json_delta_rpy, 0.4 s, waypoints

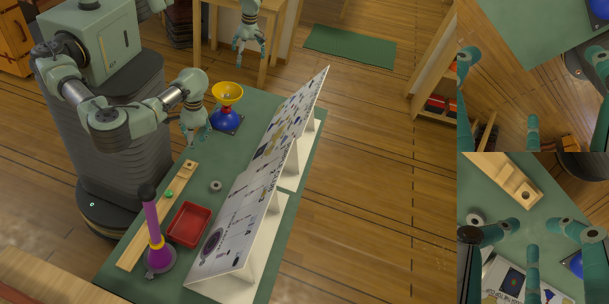R 453 -117 122, 0 0 -100, -25 97 0, 38, tips 0 -27 147, 23 14 146, -23 13 147. L 454 358 190, 0 0 -100, 0 -100 0, 133, tips 0 75 147, 64 -37 147, -65 -37 146. Base. Camera 810 -808 915, -21 64 -74, 92 38 7

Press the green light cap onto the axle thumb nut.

{"right": {"position": {"x": -10.7, "y": -167.3, "z": -63.5}, "rotation": {"roll": 0.2, "pitch": 0.3, "yaw": 5.4}, "grip": 0.25, "thumb": {"thumb_x": 0.0, "thumb_y": 0.6, "thumb_z": 0.0}, "index": {"index_x": 0.0, "index_y": -1.0, "index_z": 0.0}, "middle": {"middle_x": -0.3, "middle_y": 0.0, "middle_z": 0.0}}, "left": {"position": {"x": -0.1, "y": -0.6, "z": 0.2}, "thumb": {"thumb_x": 0.0, "thumb_y": -0.1, "thumb_z": 0.0}, "index": {"index_x": 0.0, "index_y": -0.1, "index_z": -0.1}, "middle": {"middle_x": 0.1, "middle_y": 0.4, "middle_z": 0.7}}, "base": {"forward": 0.0, "left": -0.1, "turn_left": 0.0}}
